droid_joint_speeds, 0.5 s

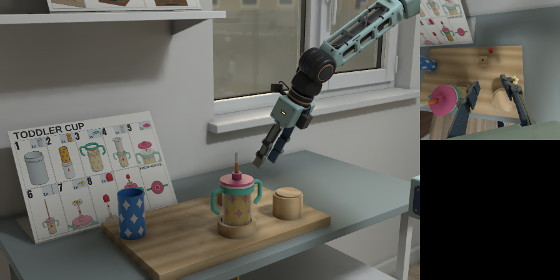R joints 41 50 71 124 -93 41 -106, 529 144 983, 43 16 -89, 27 -96 -4, 58. Torso joints 419. Camera -408 983 1362, 79 -55 -25, -58 -82 -2

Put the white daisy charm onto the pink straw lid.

[-0.09, 0.33, -0.30, -0.44, 0.36, 0.24, -0.47, 0.51, 0.001]
